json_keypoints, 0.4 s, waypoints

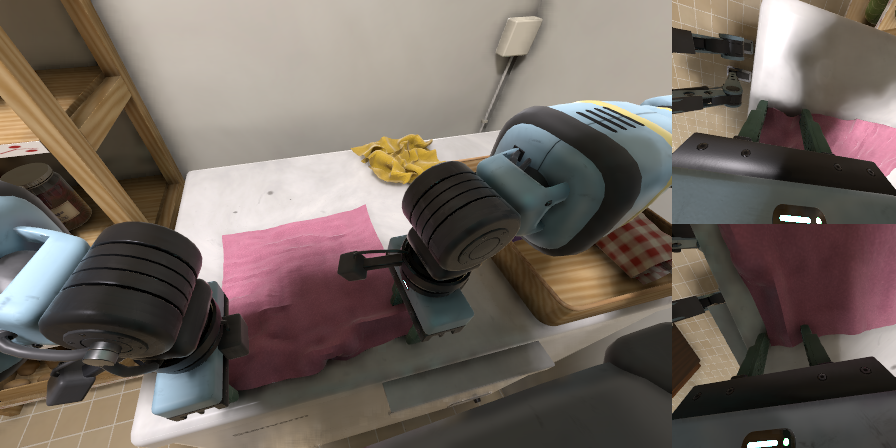R 341 -159 15, 1 1 -100, 100 -2 1, 46. L 337 86 14, 0 0 -100, 100 -1 0, 46. Base. Camera 212 -21 390, 65 -18 -74, -26 -96 0
{"right": {"points": [340.4, -160.1, 134.5, 308.6, -158.6, 14.3, 374.1, -159.8, 14.8]}, "left": {"points": [336.1, 86.3, 134.1, 369.4, 85.4, 14.3, 303.9, 86.2, 14.0]}, "base": [0.0, 0.0, 0.000]}

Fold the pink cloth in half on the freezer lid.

{"right": {"points": [343.7, -161.1, 158.8, 310.7, -159.8, 38.8, 376.3, -160.5, 38.7]}, "left": {"points": [340.1, 85.4, 158.1, 372.6, 86.1, 38.1, 307.1, 86.3, 38.2]}, "base": [0.0, -0.2, 0.000]}
